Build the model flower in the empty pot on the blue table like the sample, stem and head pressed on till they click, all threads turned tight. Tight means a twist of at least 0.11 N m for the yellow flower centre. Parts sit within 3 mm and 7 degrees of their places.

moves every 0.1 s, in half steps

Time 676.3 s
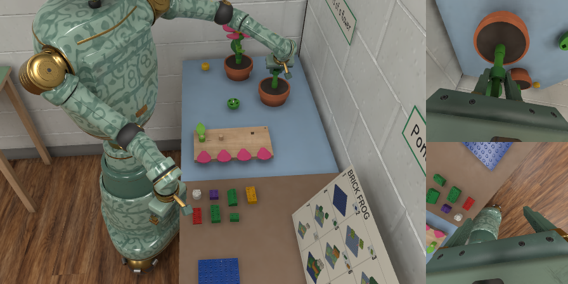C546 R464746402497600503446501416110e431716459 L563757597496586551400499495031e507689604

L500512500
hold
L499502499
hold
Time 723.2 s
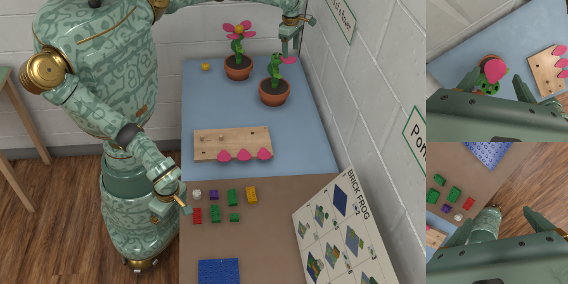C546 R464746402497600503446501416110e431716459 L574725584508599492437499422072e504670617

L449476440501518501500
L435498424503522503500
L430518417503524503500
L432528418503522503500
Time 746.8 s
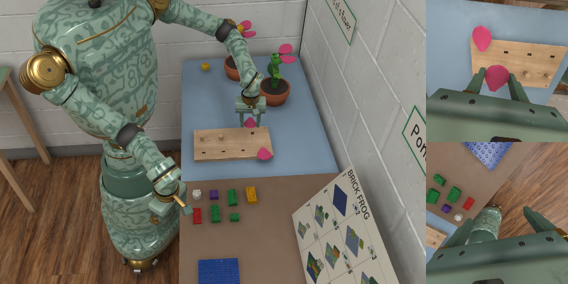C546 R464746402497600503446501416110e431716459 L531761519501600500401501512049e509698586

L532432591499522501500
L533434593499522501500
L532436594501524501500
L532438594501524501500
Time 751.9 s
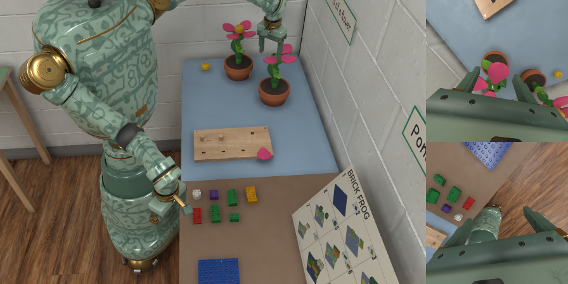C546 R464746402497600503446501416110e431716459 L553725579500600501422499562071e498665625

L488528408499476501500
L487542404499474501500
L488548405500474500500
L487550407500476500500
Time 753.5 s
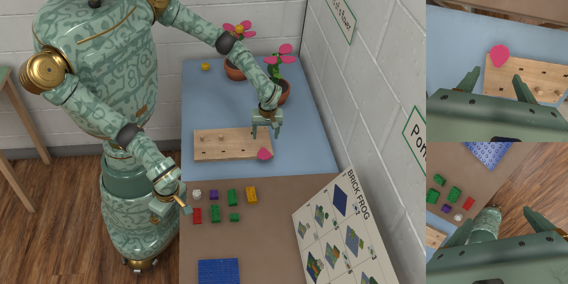C546 R464746402497600503446501416110e431716459 L544772506500600500400500501071e509702567

L496560466499490499500
L498538487
hold
hold
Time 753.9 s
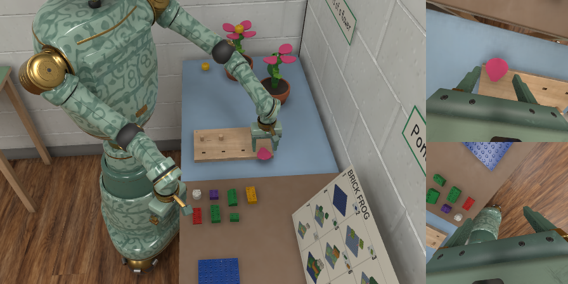C546 R464746402497600503446501416110e431716459 L544781501500600500400500496071e507705560

hold
L500516500
L500534500500498500500
L500542500
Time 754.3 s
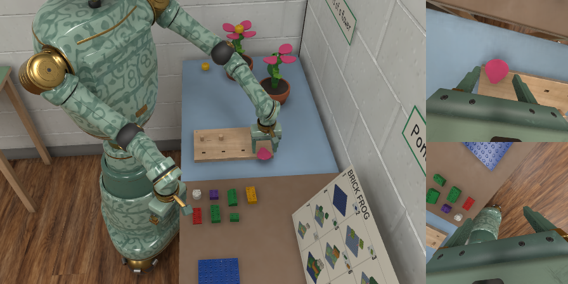C546 R464746402497600503446501416110e431716459 L544784501500600500400500496071e506706558

L500540500
L500530500
L500516500
hold
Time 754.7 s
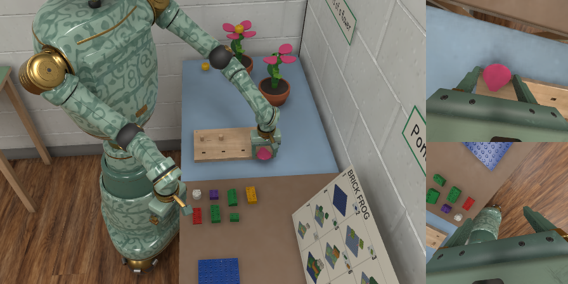C546 R464746402497600503446501416110e431716459 L544790501500600500400500496072e504708554

L500502500
hold
L500502500501500499477
hold
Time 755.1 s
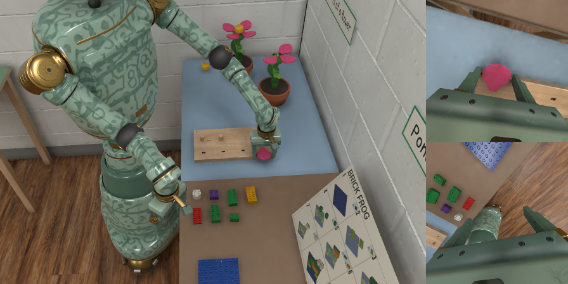C546 R464746402497600503446501416110e431716459 L543790501500600501400500496057e504707554

L501502501
L501502501499500499500
hold
hold
hold
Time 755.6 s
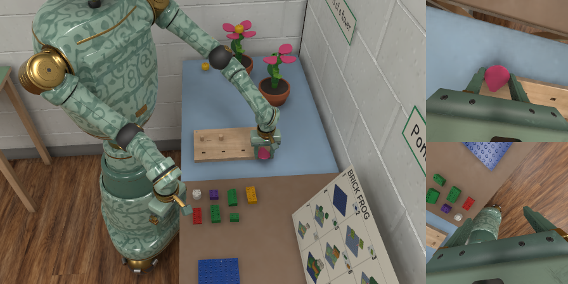C546 R464746402497600503446501416110e431716459 L543790501500600500400500496050e504708554

L503494503
L503486503
L501476501
L499466501
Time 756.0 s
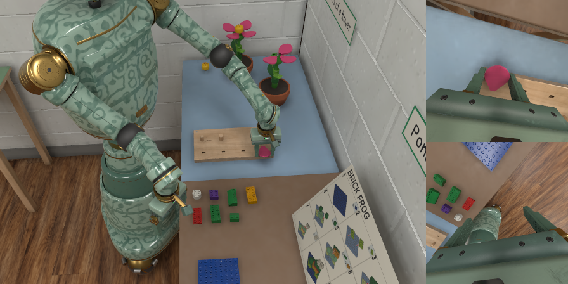C546 R464746402497600503446501416110e431716459 L544787501500600500400500496050e505707556

L493452502
L487436507500504500500e521480542
L479416524500518500500
L473404546500530500500
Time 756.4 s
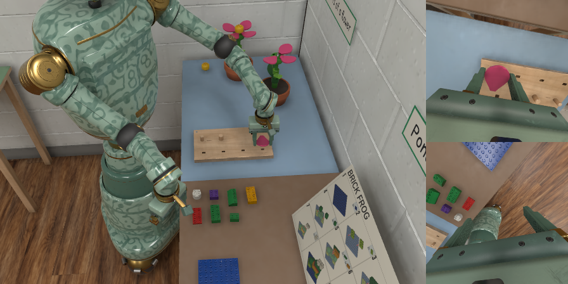C546 R464746402497600503446501416110e431716459 L542775503501600500400501501050e508703566

L472402564501540501500
L476406574501548501500
L482410582501554501500
L485416588500556503500
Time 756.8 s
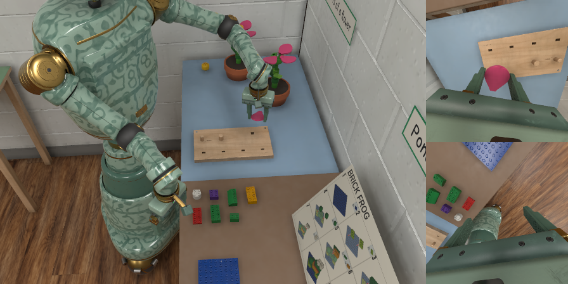C546 R464746402497600503446501416110e431716459 L537753520502600499408502538050e511695586

L488418594501558501500
L491422596501560501500
L495426601501562501500
L498432603501564501500
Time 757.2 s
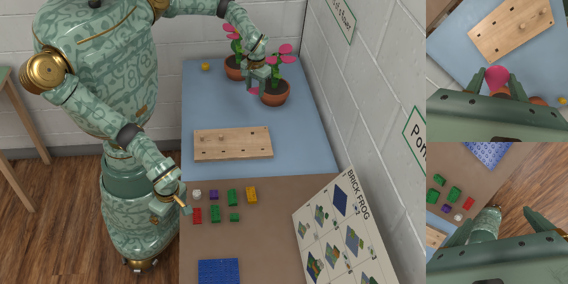C546 R464746402497600503446501416110e431716459 L535739538501600499428502569050e508683606

L502436607501564501500
L505440607501566501500
L509444612501568501500
L514450613501570501500
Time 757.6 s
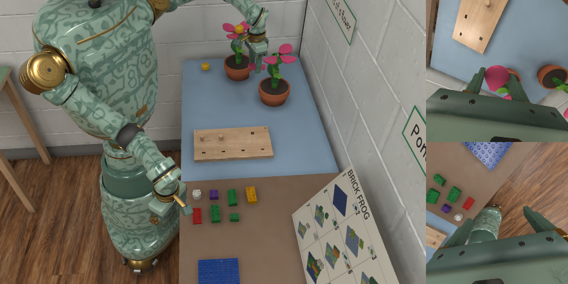C546 R464746402497600503446501416110e431716459 L536726560501600499468501595050e499668623

L519456616500570500500
L524464614500572500500
L529474617501574499500
L536488615501576499500
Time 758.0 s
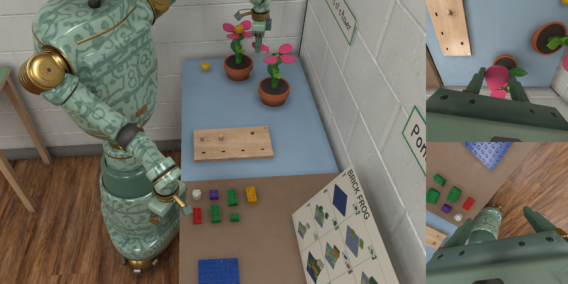C546 R464746402497600503446501416110e431716459 L543718587500600499526501597050e488652632

L545510609501574499500
L549530597501568499500
L542548563501548499500
L529556531501526499500
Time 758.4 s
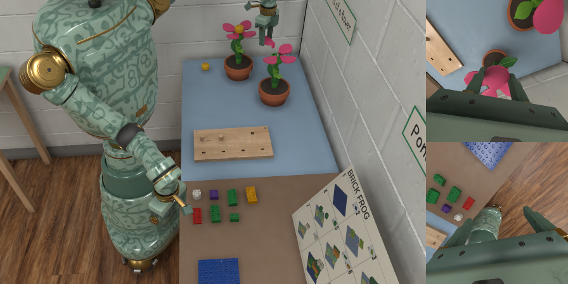C546 R464746402497600503446501416110e431716459 L552725604499600499562501579050e487652633

L514538508501510499500
L504514501
hold
L499500499
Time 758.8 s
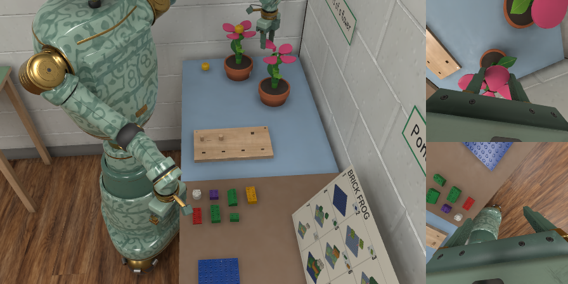C546 R464746402497600503446501416110e431716459 L553729605500600499564501577050e489654632

hold
L500504500499504499500
L500506503497508497500
L499512501
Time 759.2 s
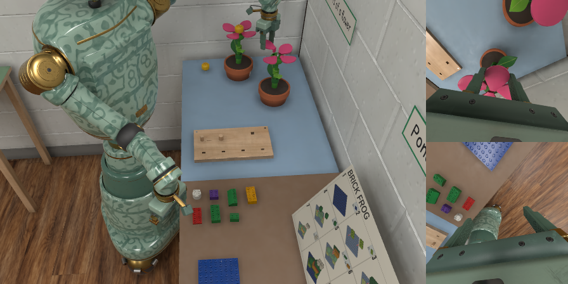C546 R464746402497600503446501416110e431716459 L553730605501600498566501575050e488654632

L499514501
L500510500
hold
hold
hold
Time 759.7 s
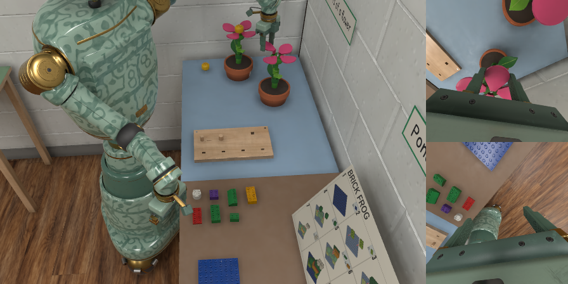C546 R464746402497600503446501416110e431716459 L553732605501600498566501575050e489654632

L499502499
L500504497
L500506497
L500508500
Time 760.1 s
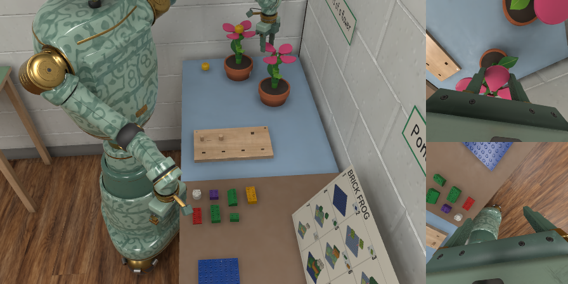C546 R464746402497600503446501416110e431716459 L553733605501600498566501575050e489655632

L499510501
L500510500
L500512500
L500512500
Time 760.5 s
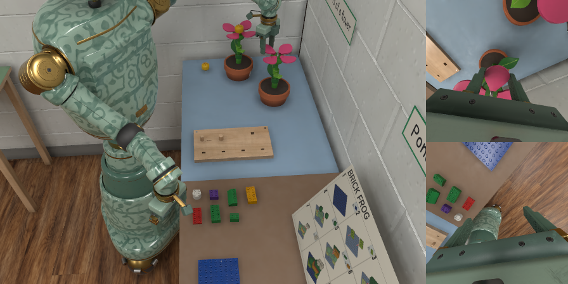C546 R464746402497600503446501416110e431716459 L553736605501600498566501575050e489656632

hold
hold
L499500499
hold
hold
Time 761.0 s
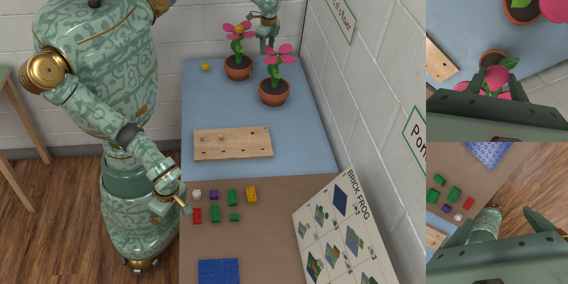C546 R464746402497600503446501416110e431716459 L553736605501600498566501575050e490656631

hold
L500500500500500500522
hold
hold
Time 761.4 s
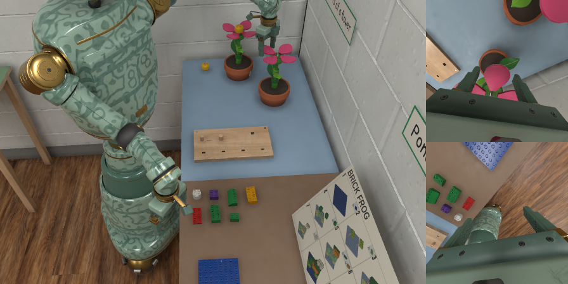C546 R464746402497600503446501416110e431716459 L553736604501600498566501575072e490656631

L499498501
hold
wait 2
L500480500
L499460501
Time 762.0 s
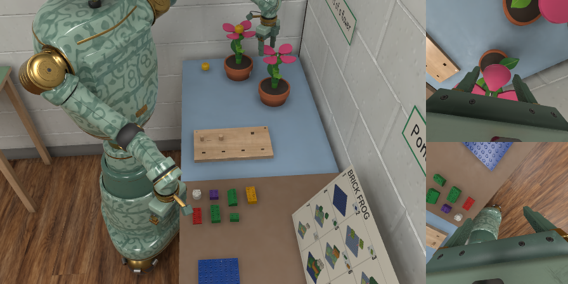C546 R464746402497600503446501416110e431716459 L553735605501600498566501575072e489656632

L497448500
L499448499
L500446500
L500444500
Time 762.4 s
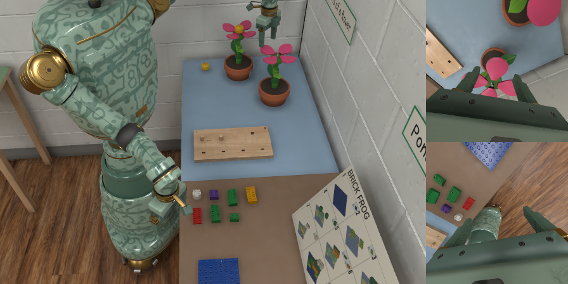C546 R464746402497600503446501416110e431716459 L553724605501600498566501575072e487652633

L499440499
L497444500
L499464501
hold
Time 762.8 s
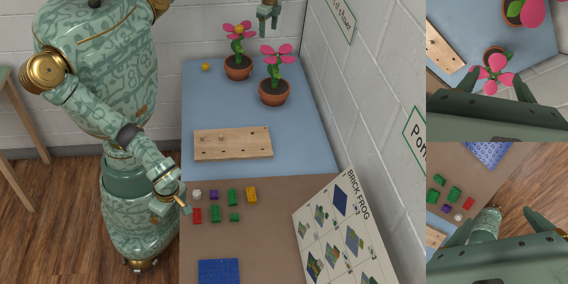C546 R464746402497600503446501416110e431716459 L553714605501600498566501575072e486650633

hold
hold
hold
hold
B498499505
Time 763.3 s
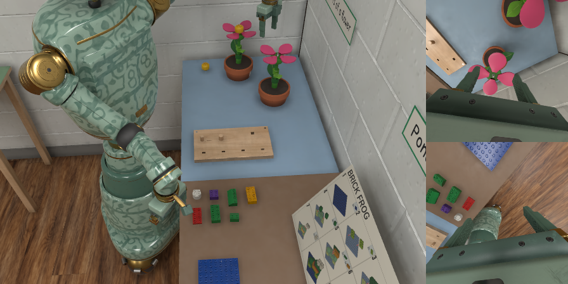C546 R464746402497600503446501416110e431716459 L553713605501600498566501575072e486650633

B494497519
B489494537
B485491551
B484490557
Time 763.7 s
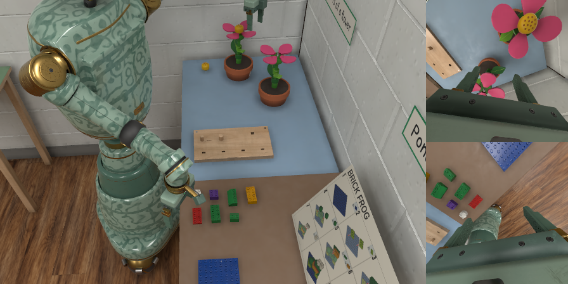C546 R470746409497600502454501411110e432716463 L541714619501600498559501581072e471650641

B485490553
B488493541
B493496522
hold
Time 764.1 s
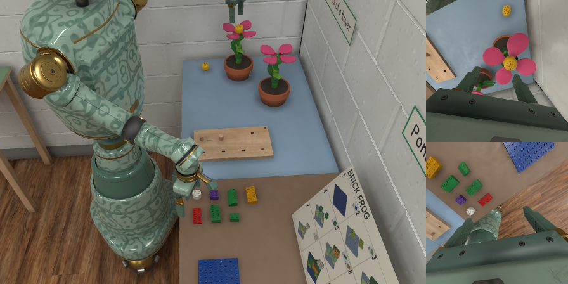C546 R477746418496600502465500406110e433716467 L521713635502600498549501587072e450650649

hold
hold
hold
hold
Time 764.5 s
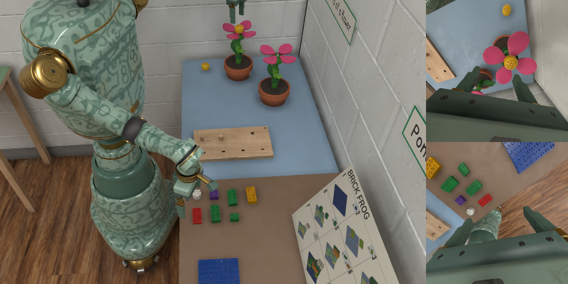C546 R478746418496600502465501406110e433716467 L522713635501600498549501587072e451650649

hold
hold
L480500478500486500500
L455500457500468500500
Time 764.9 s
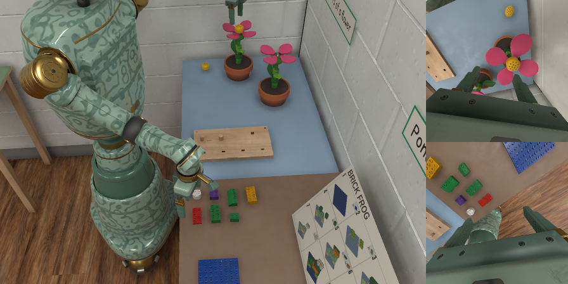C546 R478746418496600502465500406110e433716467 L520714632501600498543501590072e450649649

L437506450500444500500
L428512456499424501497
L429518468499412501500
L433520477499408501500
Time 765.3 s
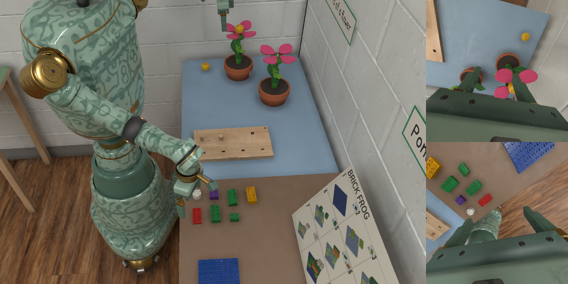C546 R478746418496600502465501406110e433716467 L506717624502600500489500599069e442639649

L439520489499408501500
L443522498497410503500
L448526505496410502500e476470493
L451530511497410500496
